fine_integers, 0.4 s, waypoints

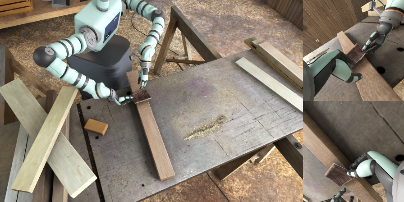R 453 -366 45, 73 66 -15, -10 -12 -99, 0, tips 13 32 106, 18 40 105, 3 40 105. L 464 -271 66, -28 -19 -94, -64 77 3, 15, tips 13 -20 104, 13 -59 106, 5 -36 62. Camera 828 -969 1002, -22 54 -81, 92 39 0
45302,-36603,4477,-16226,6964,-6330,0,1268,3207,10551,1830,4041,10490,345,4001,10544,46446,-27117,6589,9585,-26375,1286,1548,1262,-1979,10448,1293,-5933,10570,503,-3643,6220

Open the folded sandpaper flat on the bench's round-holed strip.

44909,-36735,4424,-16872,4422,-4164,0,1316,4193,10248,1734,3530,10282,368,3705,10391,45862,-27684,6628,9583,-26363,1284,1521,1311,-1987,10474,1278,-5905,10539,515,-3651,6292
